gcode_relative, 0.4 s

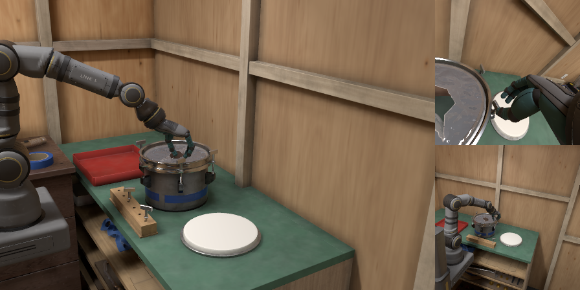R 486 -137 199, 22 16 -96, 73 -68 5, 18, tips 12 24 104, 20 55 105, 5 55 105. Base. Camera -51 -1180 618, 51 80 -32, 85 -53 2

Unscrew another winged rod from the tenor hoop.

G91 G1 X-0.9 Y-0.8 Z-16.4 A0.1 B0.5 C5.6 S6.7
M100 (thumb) 1.7 10.5 -3.4
M100 (index) 0.0 -5.6 -1.4
M100 (middle) 0.0 -4.9 -1.5
